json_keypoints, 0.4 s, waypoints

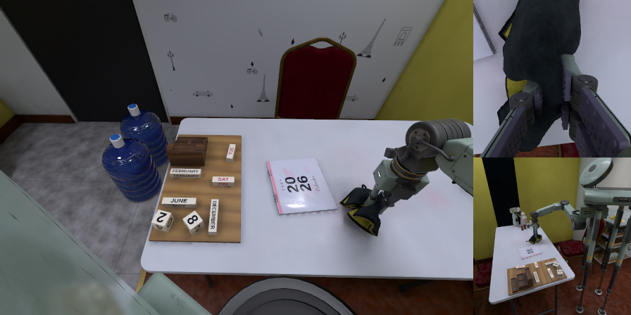R 676 -107 794, 0 0 -100, 38 -93 0, 13. Base. Head 33 49. Camera 221 43 1325, 55 36 -75, 55 -84 0
{"arm": {"points": [675.3, -106.9, 914.5, 669.7, -92.0, 794.4, 682.0, -122.4, 794.5]}, "base": [0.0, 0.0, 0.000], "head": [0.577, 0.852]}

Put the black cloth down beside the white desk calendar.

{"arm": {"points": [654.1, -138.8, 913.7, 647.0, -127.6, 793.7, 661.4, -151.1, 793.8]}, "head": [0.579, 0.851]}
